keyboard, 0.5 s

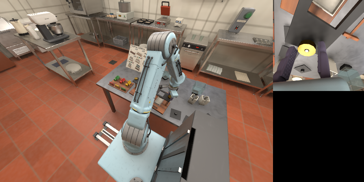R 284 616 486, 0 100 0, -10 0 99, 44. Base. Camera 778, 0 76 65, 100 0 0

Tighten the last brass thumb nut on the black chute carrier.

> a16 s14 q61
